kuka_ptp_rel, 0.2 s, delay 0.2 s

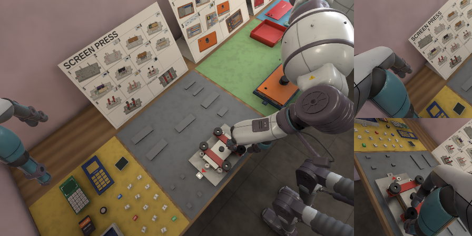R joints 129 10 -90 136 56 -88 91, 429 204 81, -1 0 -100, 81 58 0, 16, tips 21 33 153, 23 84 155, 9 55 79. L joints 19 107 31 89 113 -67 -10, 704 582 326, 0 0 -100, -95 30 0, 119, tips 21 14 152, 30 -130 154, 6 -130 154. Torso joints 287. Camera 395 442 648, 41 -26 -88, -68 -72 -10

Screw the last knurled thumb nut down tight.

R: PTP_REL {A1 -0.11, A2 0.56, A3 -0.07, A4 0.53, A5 -0.15, A6 0.01, A7 -0.03}
R: GRIP(20.8)
R: SET_middle({middle_x 0.0, middle_y -0.1, middle_z 7.6})
L: PTP_REL {A1 0.01, A2 0.02, A3 0.00, A4 0.04, A5 -0.01, A6 0.00, A7 0.05}
